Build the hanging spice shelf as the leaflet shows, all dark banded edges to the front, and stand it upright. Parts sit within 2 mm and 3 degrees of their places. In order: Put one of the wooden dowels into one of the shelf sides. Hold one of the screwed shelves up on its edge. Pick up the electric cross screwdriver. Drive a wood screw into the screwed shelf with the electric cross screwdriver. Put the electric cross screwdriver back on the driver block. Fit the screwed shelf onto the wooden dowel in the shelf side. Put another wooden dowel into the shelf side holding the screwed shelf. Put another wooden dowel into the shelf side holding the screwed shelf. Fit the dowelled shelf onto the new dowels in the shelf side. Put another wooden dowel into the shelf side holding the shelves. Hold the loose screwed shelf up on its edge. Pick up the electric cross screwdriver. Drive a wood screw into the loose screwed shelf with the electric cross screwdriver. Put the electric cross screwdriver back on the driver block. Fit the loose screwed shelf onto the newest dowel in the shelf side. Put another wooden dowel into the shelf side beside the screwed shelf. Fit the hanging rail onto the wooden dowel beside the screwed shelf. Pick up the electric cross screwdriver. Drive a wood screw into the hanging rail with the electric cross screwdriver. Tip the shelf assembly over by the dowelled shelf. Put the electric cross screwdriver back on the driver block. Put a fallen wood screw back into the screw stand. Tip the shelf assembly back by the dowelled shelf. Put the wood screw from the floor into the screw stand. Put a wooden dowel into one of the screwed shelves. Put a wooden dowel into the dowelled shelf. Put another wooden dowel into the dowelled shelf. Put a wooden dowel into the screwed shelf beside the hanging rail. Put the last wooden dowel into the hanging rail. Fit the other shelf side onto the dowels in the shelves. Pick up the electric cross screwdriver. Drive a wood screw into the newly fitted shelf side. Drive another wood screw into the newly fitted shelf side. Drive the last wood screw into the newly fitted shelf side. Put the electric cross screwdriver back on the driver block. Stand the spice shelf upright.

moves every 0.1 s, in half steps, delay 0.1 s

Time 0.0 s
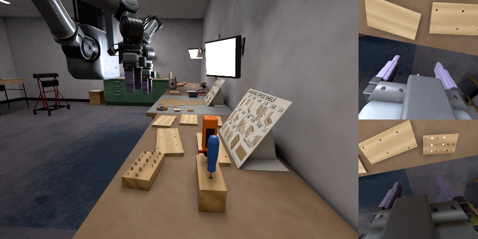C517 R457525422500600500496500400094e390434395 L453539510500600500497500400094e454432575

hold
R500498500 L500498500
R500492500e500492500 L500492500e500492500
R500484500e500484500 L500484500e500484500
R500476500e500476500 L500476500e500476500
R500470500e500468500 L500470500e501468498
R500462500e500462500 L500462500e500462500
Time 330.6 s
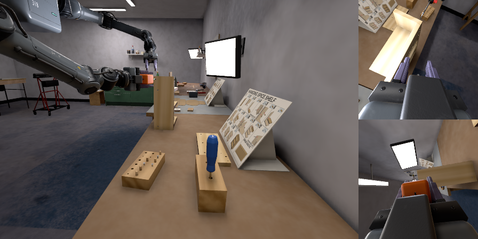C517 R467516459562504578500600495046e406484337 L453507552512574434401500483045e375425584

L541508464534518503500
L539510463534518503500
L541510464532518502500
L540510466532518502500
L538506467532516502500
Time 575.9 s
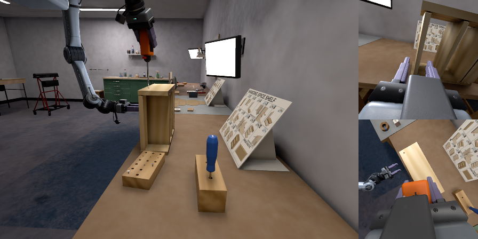C517 R467482448521583552593499463046e438433340 L444560501600501495495500400045e347487517

R500500500
R500502500
R500504500
R501504498
R501504498
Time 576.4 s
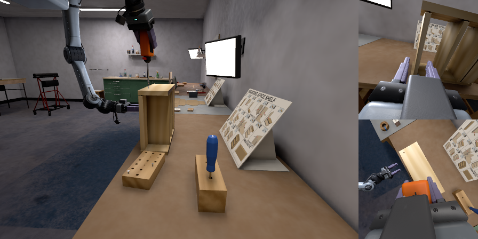C517 R467483448521583552593499463046e438433340 L444560501600501495495500400045e347487517

R500506500
R500508500
R500510500
R500516500
R498520499
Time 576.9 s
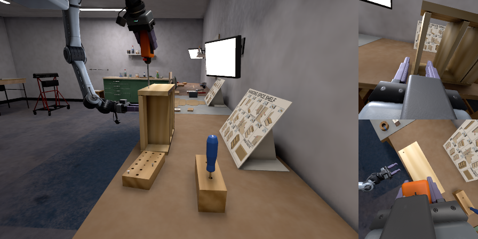C517 R468484448521583552593499463046e437434340 L444560501600500495495500400045e347487517

R496522498
hold
hold
hold
hold
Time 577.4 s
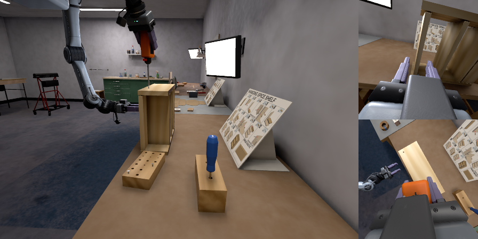C517 R468484448521583552593500463046e437434340 L444560501600500495495500400045e347487517

R497520501
R497520501
hold
R497520501
hold
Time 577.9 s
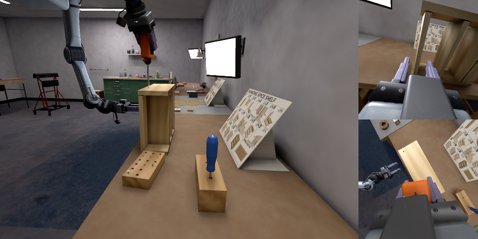C517 R468484448521583552593500463046e437434340 L444560501600500495495500400045e347487517

hold
hold
R500518500
hold
hold
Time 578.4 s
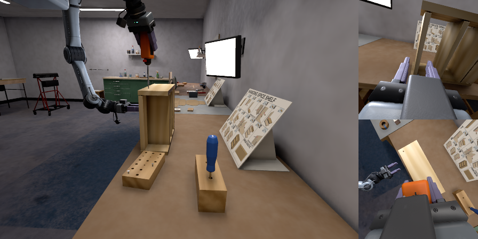C517 R468485448520583552593500464046e437434340 L444560501600500495495500400045e347487517

R497518501
hold
hold
hold
R500516500
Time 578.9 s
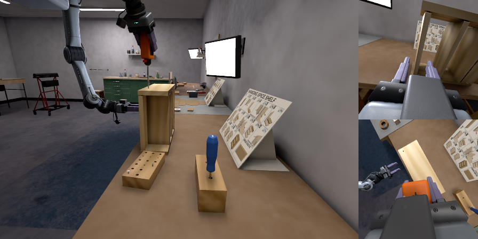C517 R468485448521583552593499464046e437434340 L444560501600500495495500400045e347487517

R500516500
hold
R499516502
hold
R500516500
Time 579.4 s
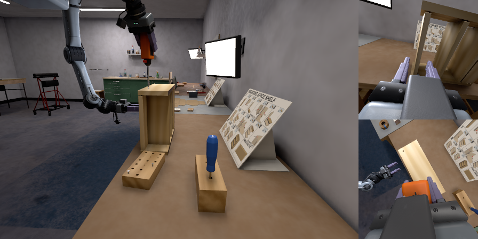C517 R468486448521583552593500464046e437434341 L444560501600500495495500400045e347487517

R498516499
hold
R499516502
R499518502
hold
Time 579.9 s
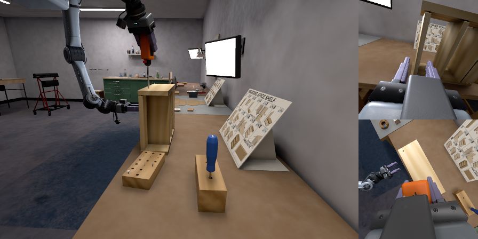C517 R468486448520583552593500464046e437435341 L444560501600500495495500400045e347487517

hold
hold
hold
hold
R500518500
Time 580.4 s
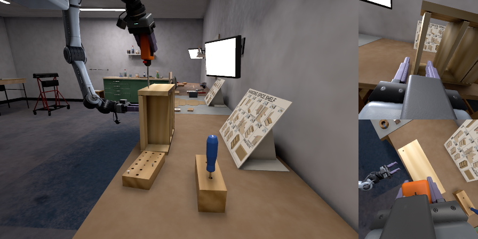C517 R468486448521583552593499464046e437435340 L444560501600500495495500400045e347487517

hold
hold
hold
hold
hold
